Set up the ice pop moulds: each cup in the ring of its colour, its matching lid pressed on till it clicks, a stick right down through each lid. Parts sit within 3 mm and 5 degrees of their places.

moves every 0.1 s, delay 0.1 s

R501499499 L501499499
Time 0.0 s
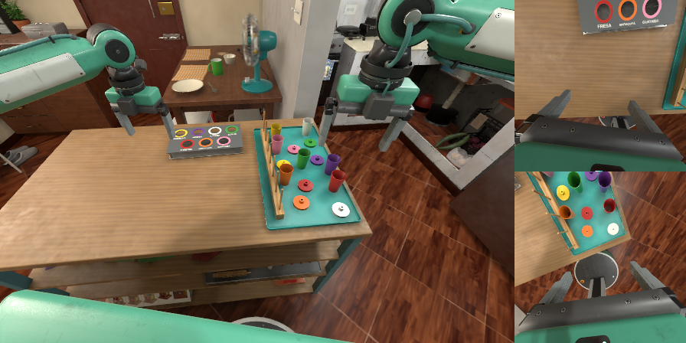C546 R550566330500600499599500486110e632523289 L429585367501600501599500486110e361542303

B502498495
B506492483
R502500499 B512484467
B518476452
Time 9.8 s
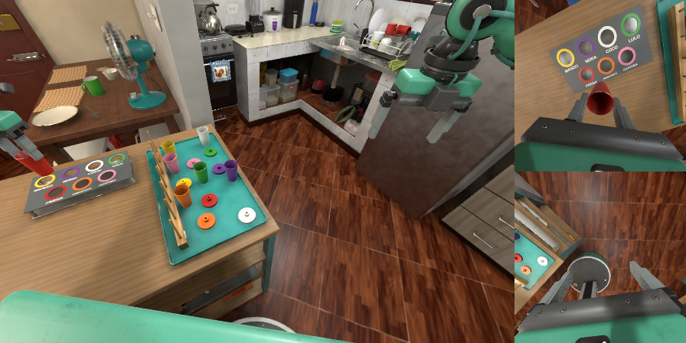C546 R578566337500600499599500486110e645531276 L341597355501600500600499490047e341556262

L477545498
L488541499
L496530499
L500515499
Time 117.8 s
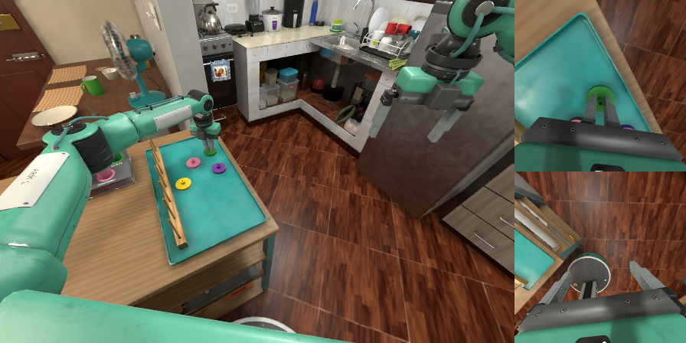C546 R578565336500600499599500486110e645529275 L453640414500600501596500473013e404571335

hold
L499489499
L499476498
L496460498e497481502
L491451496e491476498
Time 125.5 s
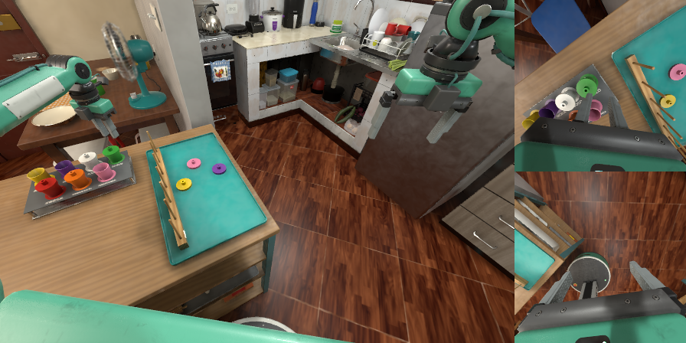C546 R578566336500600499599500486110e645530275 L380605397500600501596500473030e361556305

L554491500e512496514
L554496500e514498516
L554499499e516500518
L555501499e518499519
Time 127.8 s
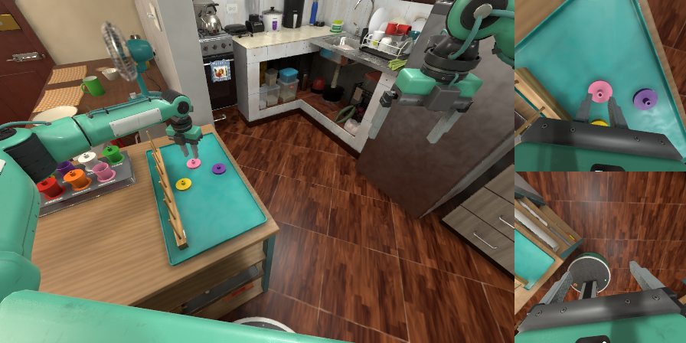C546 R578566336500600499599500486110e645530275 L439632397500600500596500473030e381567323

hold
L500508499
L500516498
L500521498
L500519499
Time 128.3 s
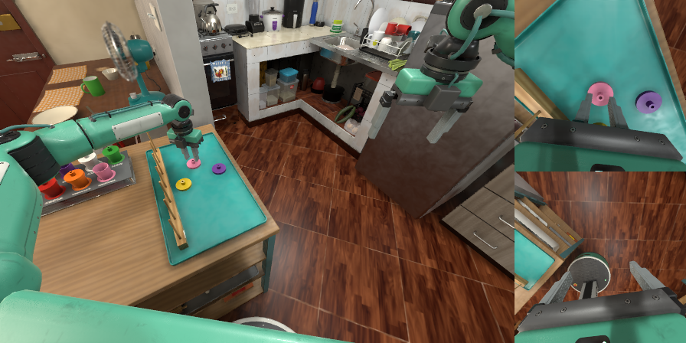C546 R578566336500600499599500486110e645530275 L439638397500600500596500473030e382569323

L500512499
hold
hold
L500501498500500501470
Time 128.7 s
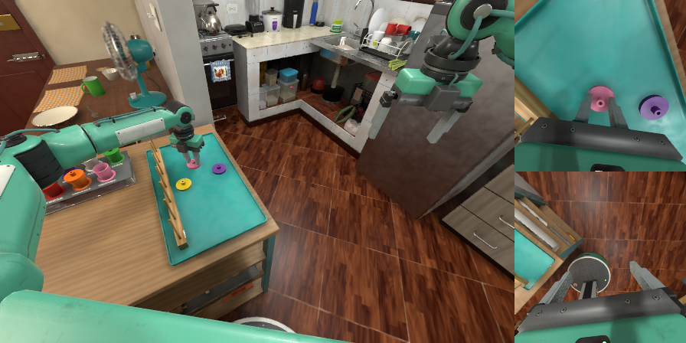C546 R578566336500600499599500486110e645530275 L439641397500600500596500473030e382571323

hold
L499501499
hold
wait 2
L499490499e501494502
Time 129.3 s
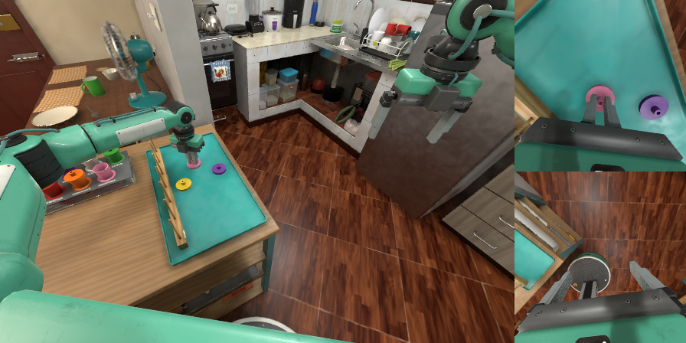C546 R578566336500600499599500486110e645530275 L439641397500600501596500473014e382571323

L499477499e500488502
L498460498e497483500
L496451497e495481498
L490447495e493480497
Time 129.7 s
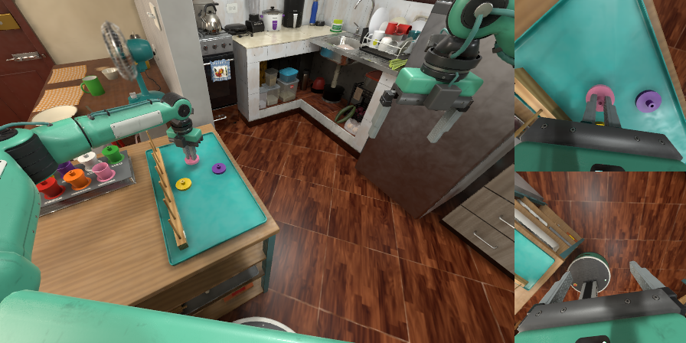C546 R578566336500600499599500486110e645529275 L439632396500600500596501473014e381566322

L484450493e489482492
L475454491e484483488
L467461488500500499500e480485483
L459473485e476492478
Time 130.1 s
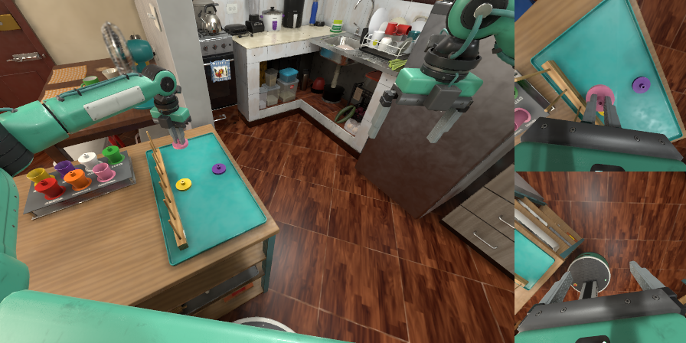C546 R578566336500600499599500486110e645530275 L432611394500600501596501473014e375558319

L453480484e476494477
L451490484
L450495483
L449499482
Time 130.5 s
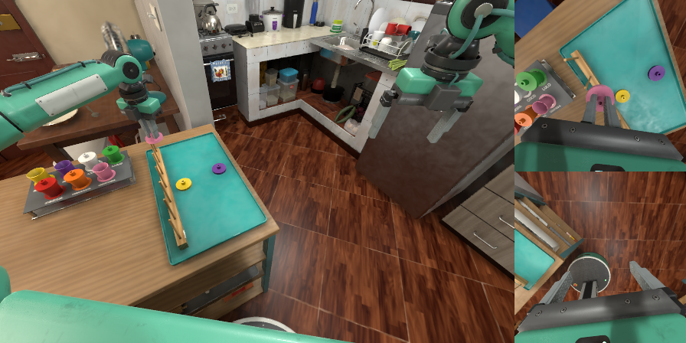C546 R578566336500600499599500486110e645530275 L410602388500600501596500473014e362555305

L449499482
L450498483
L450499483
L451504483e487498475
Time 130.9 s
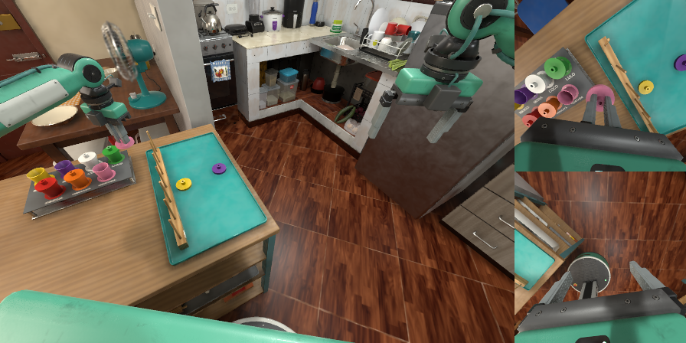C546 R578566336500600499599500486110e645530275 L391602382500600501596500473014e355556295

L452512483
L461524486
L471535489
L484534494
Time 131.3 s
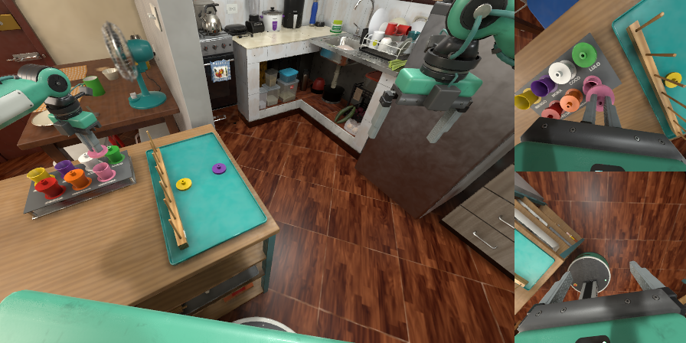C546 R578565337500600499599500486110e645530276 L370610375500600501596500473014e348558283

L493527497
L499514499
hold
hold
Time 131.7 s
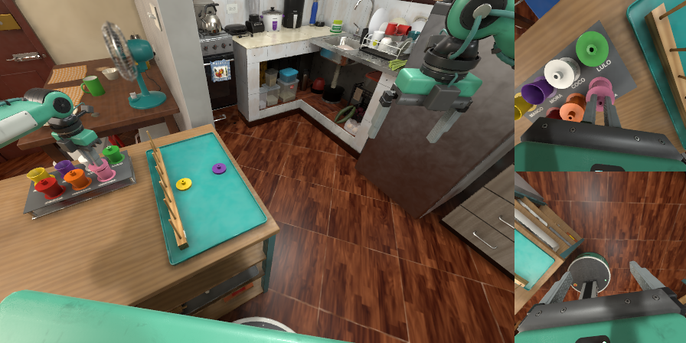C546 R578566337500600499599500486110e645530275 L367620374500600501596500473014e348559282

L501498499
hold
L501499499
hold
L502499499
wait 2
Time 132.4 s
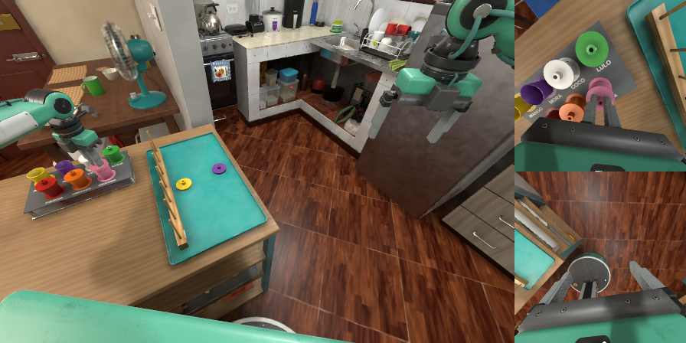C546 R578566337500600499599500486110e645530276 L367620374500600501596500473014e348559282

hold
L501500499
L500501499
L500502499
L500503499
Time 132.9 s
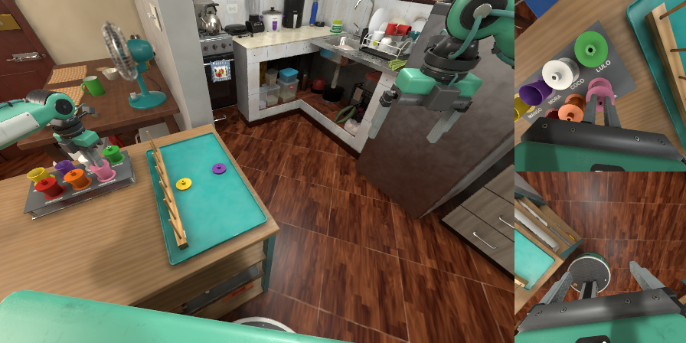C546 R578566337500600499599500486110e645530275 L367621374500600501596500473014e348559282

L501503499
L501503499
hold
hold
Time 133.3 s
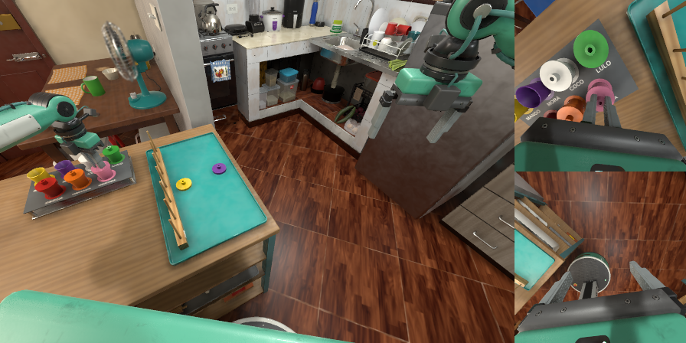C546 R578566337500600499599500486110e645530276 L367622375500600501596500473014e348560283

L501503499
L501507499
L500509499
L500510499
L500508499
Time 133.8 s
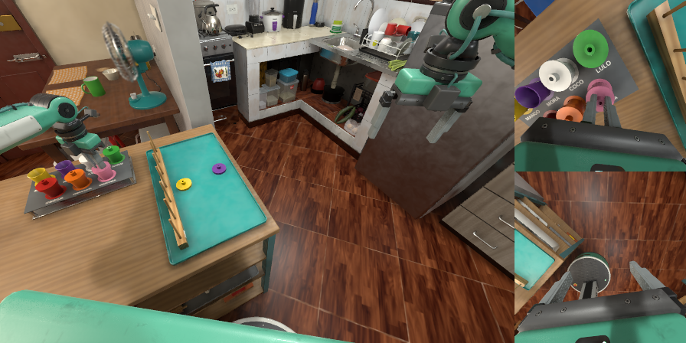C546 R578566337500600499599500486110e645530276 L367623375500600501596501473014e348560283

L500505499
L500498499
L500491499
L501485499
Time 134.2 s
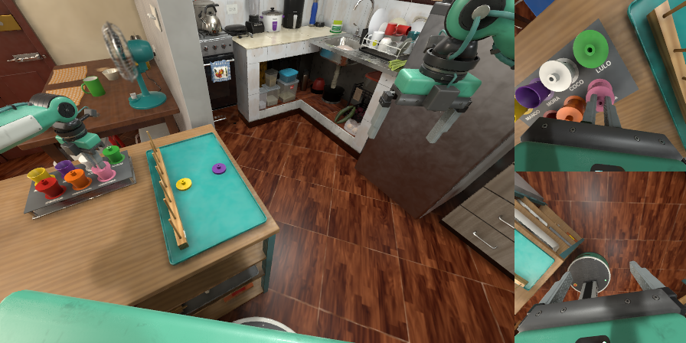C546 R578566337500600499599500486110e645530276 L367622375500600501596500473014e348560283

L501482498
L501484498
L501489499
L501494500
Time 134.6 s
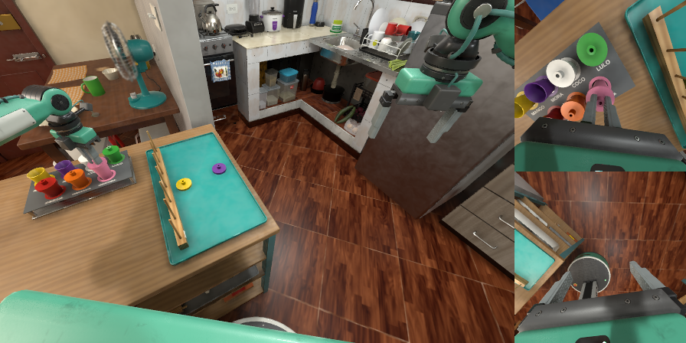C546 R578565337500600499599500486110e645530276 L367616374500600501596500473014e348559282

hold
hold
hold
hold
L500507498
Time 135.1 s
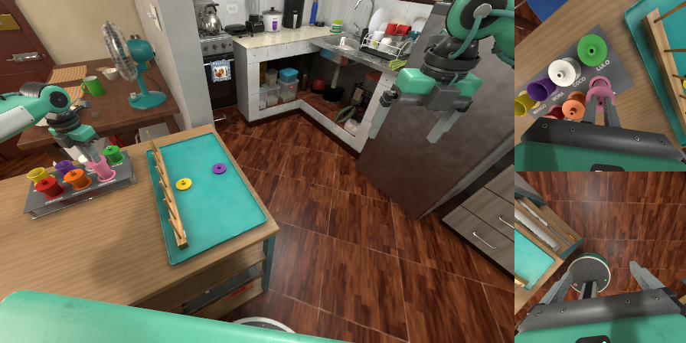C546 R578566337500600499599500486110e645530276 L367616375500600501596500473014e348559282

L500516498
L500517499
L500512499500500500516
L501505499
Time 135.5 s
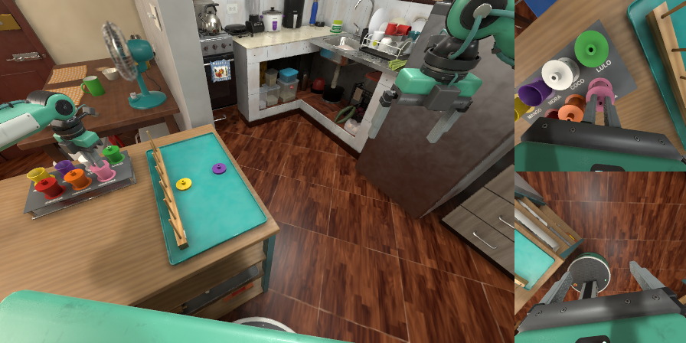C546 R578566337500600499599500486110e645530275 L367622374500600501596500473015e348560282

L501501499
hold
hold
hold
L501488499
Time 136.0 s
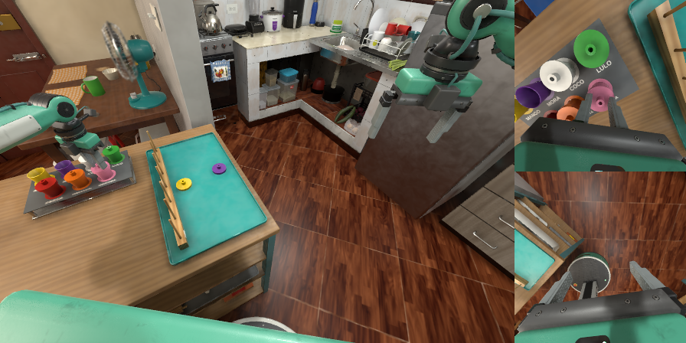C546 R578566337500600499599500486110e645530276 L367623375500600501596500473030e348560283

L503476499
L515466501e502492507
L529464503e505491513
L542470506e510494519
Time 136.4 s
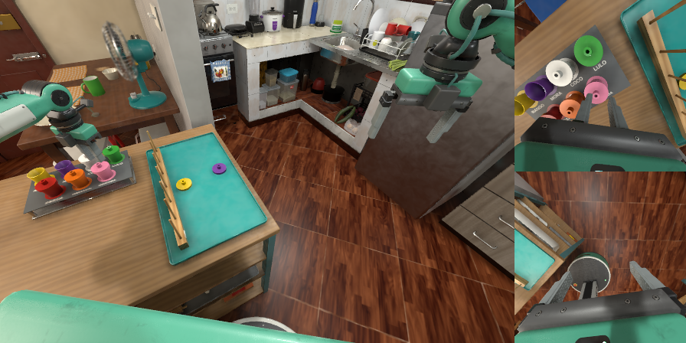C546 R578566337500600499599500486110e645530276 L371613375500600501596500473030e348559283

L549480507e512496523
L552488507e514497526
L554492508e516498528
L555495508e518499529
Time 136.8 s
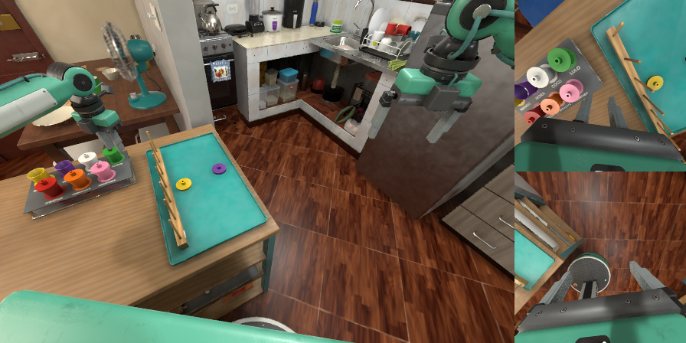C546 R578566337500600499599500486110e645530275 L391605378500600501596500473030e352556291

L555496508e520498530
L554498507
L554499507
L554500507
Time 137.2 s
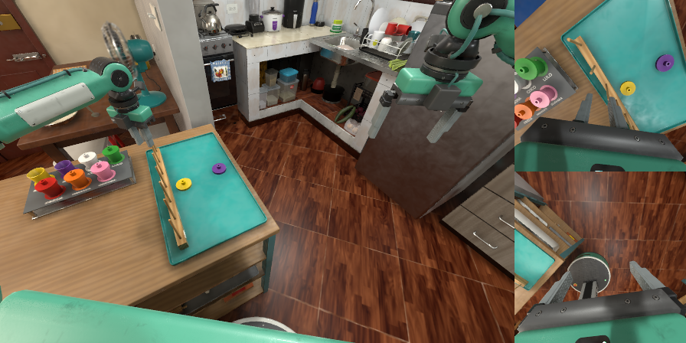C546 R578566337500600499599500486110e645530275 L417604382500600500596500473030e362556306

L554499508
L554500508500500500500e531499531
L553501508e533497530
L553505507
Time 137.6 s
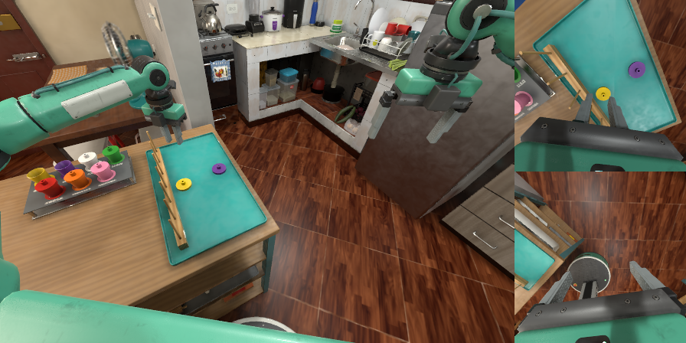C546 R578566336500600499599500486110e645530275 L440605385500600500596500473030e375555318

L551511507501500500503
L547521507
L540532506
L529541504e524517514
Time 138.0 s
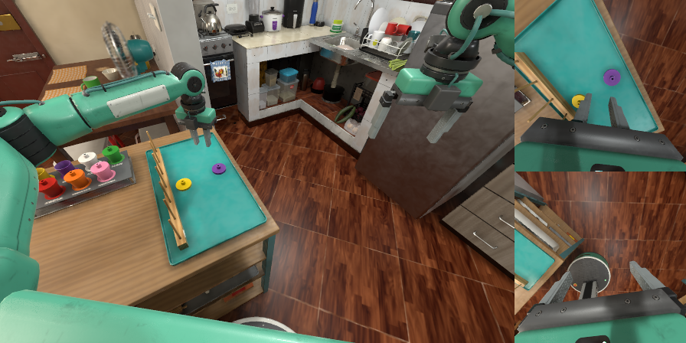C546 R578566336500600499599500486110e645530275 L459614388500600500596501474033e388559328

L520546502e519519510
L510540501e513518506
L503530500
L500516499
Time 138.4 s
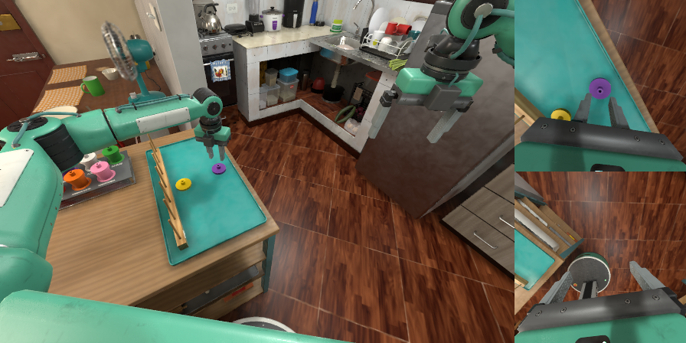C546 R578566336500600499599500486110e645530275 L465631389500600500596500473033e393566330

hold
hold
hold
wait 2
L498499499
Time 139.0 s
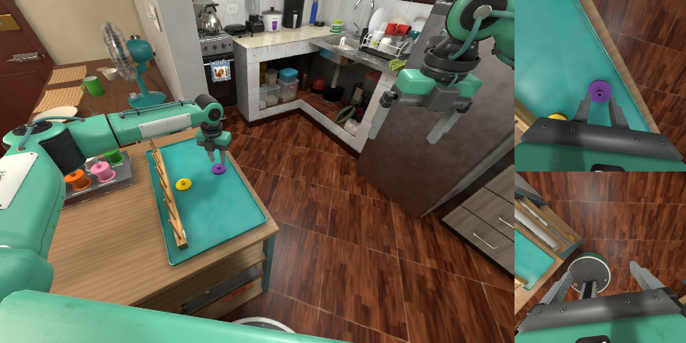C546 R578566336500600499599500486110e645530275 L465632389500600501596500473033e393567330

hold
hold
hold
L500507499
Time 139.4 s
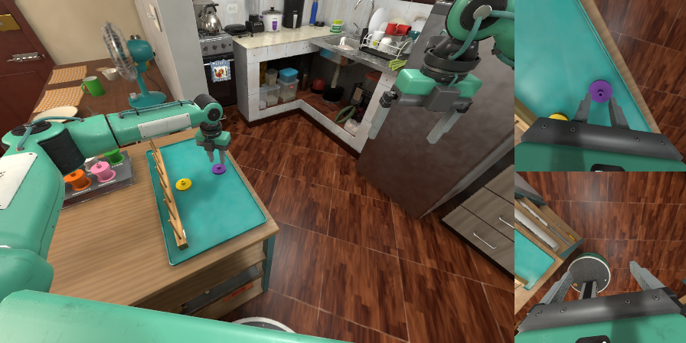C546 R578566336500600499599500486110e645530275 L465632389500600501596500473033e393567330

L500516499
L499521499
L499519499
L500512499
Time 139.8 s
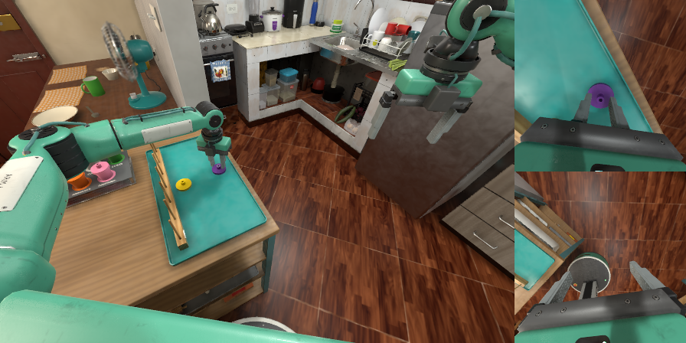C546 R578566336500600499599500486110e645530275 L465639389500600501596500474033e393570330

L500503499500500500500
hold
L500501499500500500467
hold
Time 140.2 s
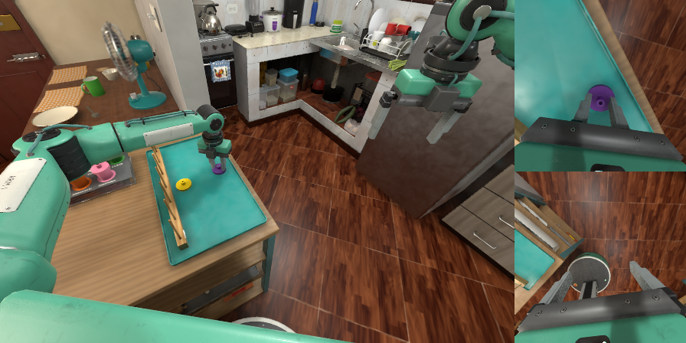C546 R578566336500600499599500486110e645530275 L465641389500600501596500473033e393571330

L499501499
hold
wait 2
L499489499
L498475499e501487503
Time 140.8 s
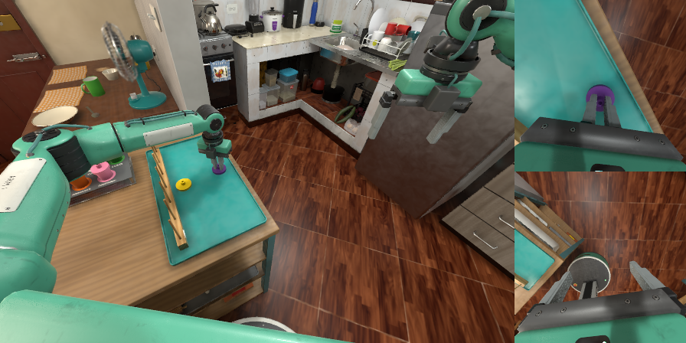C546 R578566336500600499599500486110e645530275 L465641389500600501596500473014e393572330

L496457499
L492448497
L483446497
L473451496
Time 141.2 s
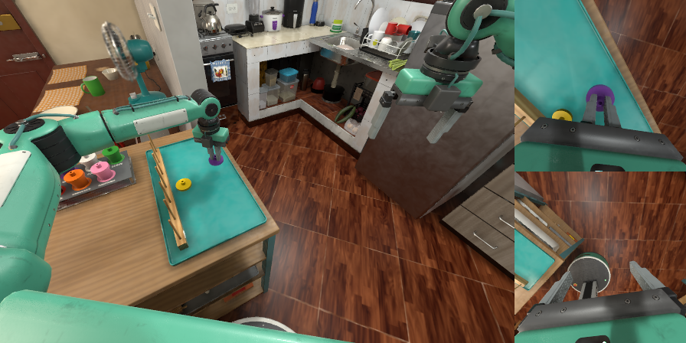C546 R578566336500600499599500486110e645530275 L462623389500600501596500473014e389562328

L463459495499500500500e477481487
L455467495e473485482
L449475494e471489478
L446482494
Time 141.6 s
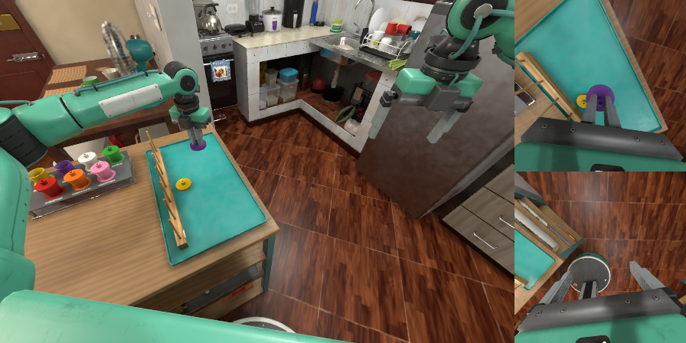C546 R578566336500600499599500486110e645530275 L446607387500600501596500473014e377556320

L445490493
L444493494
L444497493
L443499494
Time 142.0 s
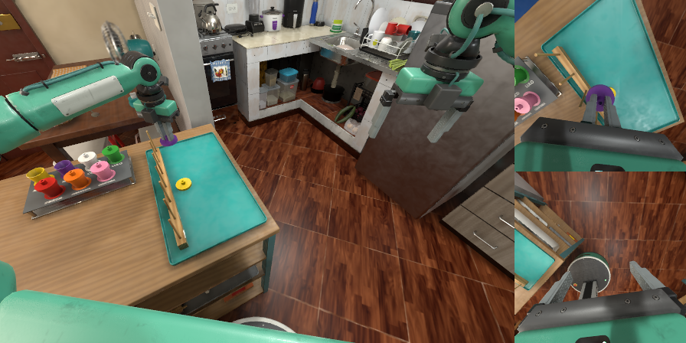C546 R578565336500600499599500486110e645529275 L426602385500600500596500473014e368555312

L444499494e479499474
L444499493500500500500e482499477
L444499493e484498477
L444500493
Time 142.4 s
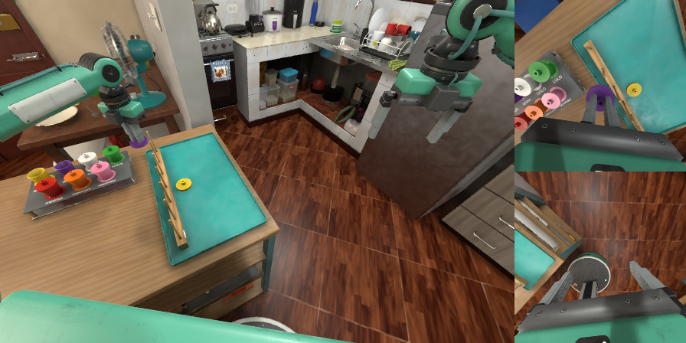C546 R578566336500600499599500486110e645530275 L402603384500600500596500473014e358555300

L445498494
L444498494
L444499493
L445499493500500500500
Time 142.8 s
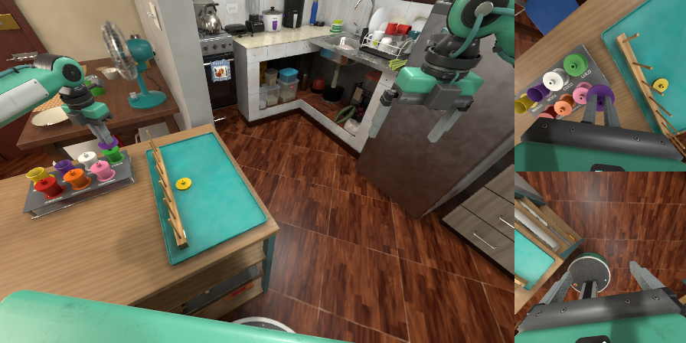C546 R578565337500600499599500486110e645529275 L375602381500600500596500473014e351555290

L445499493
L445499493e497497493
L445502494
L448507494
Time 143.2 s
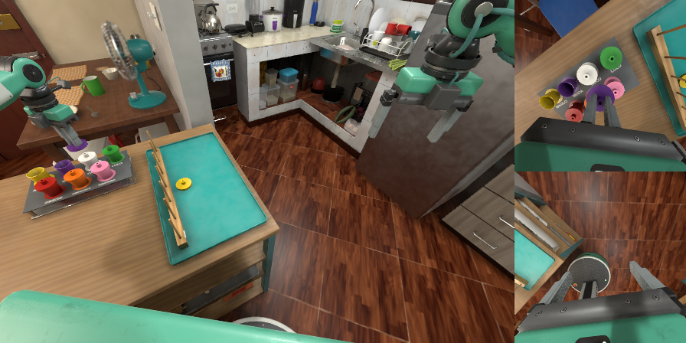C546 R578565337500600499599500486110e645529275 L354603379501600500596499473014e350555286

L455521495
L464533496
L480535497
L492529498
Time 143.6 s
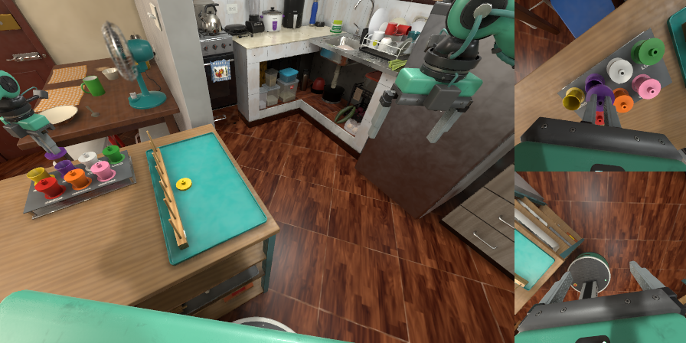C546 R578565337500600499599500486110e645530276 L333613378500600500596500473014e349558285

L499516499
hold
hold
hold
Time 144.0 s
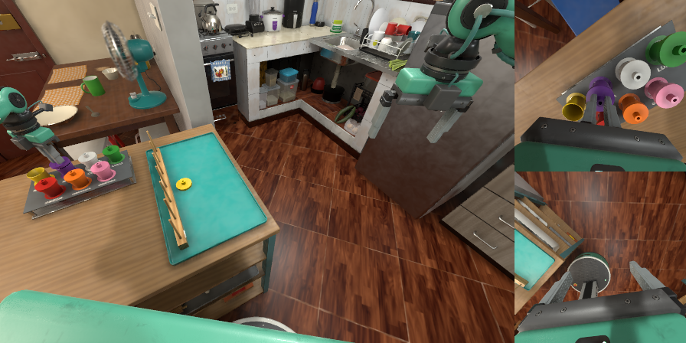C546 R578565337500600499599500486110e645530275 L332620378500600500596500473014e349559285

hold
hold
hold
L502498499
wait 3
L501500499
L501502499
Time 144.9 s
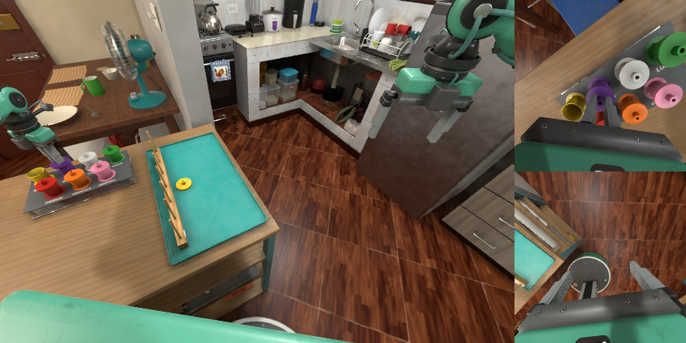C546 R578565337500600499599500486110e645530275 L332620378500600500596500473014e349560286

L501503500
L501503500
L501503499
L501503499
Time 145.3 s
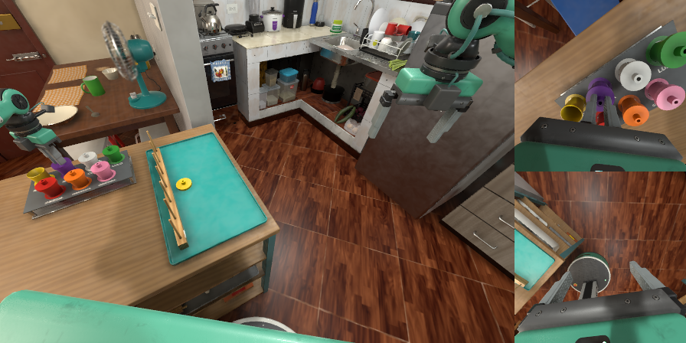C546 R578565337500600499599500486110e645530275 L332622378500600500596500473014e350560286

hold
hold
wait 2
L501503499
L501506499
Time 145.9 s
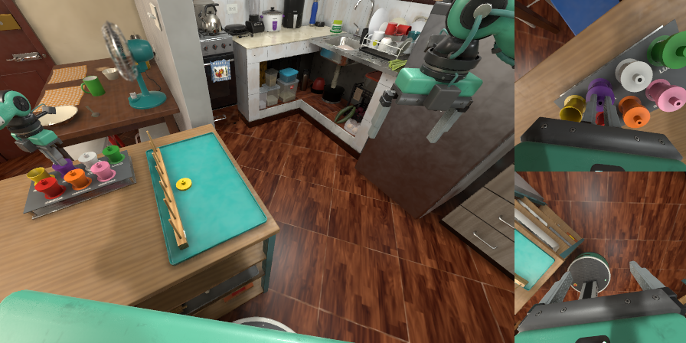C546 R578565337500600499599500486110e645530276 L332623378500600500596500473014e350560286

L501509499
L500510499
L500508499
L500504499
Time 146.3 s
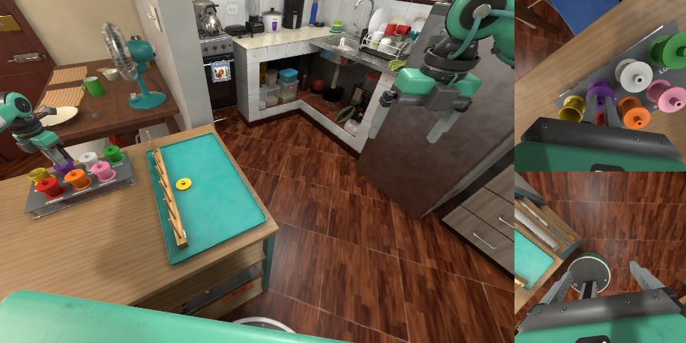C546 R578566337499600499599500486110e645530276 L332623379500600501596501473014e349561287

L500498499
L500491498
L501484498
L502481498
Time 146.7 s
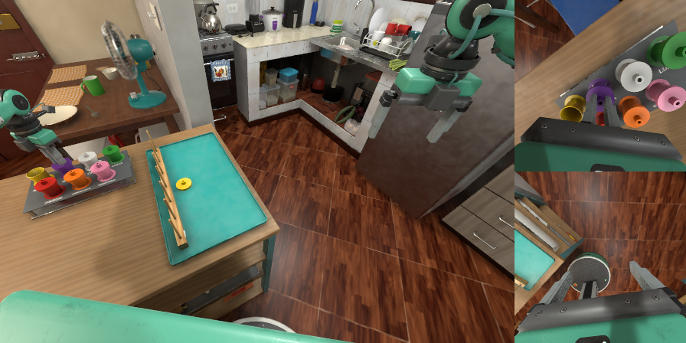C546 R578565337500600499599500486110e645529275 L332620378500600500596500473014e350560285

L501484498
L500489499
L500494499
hold
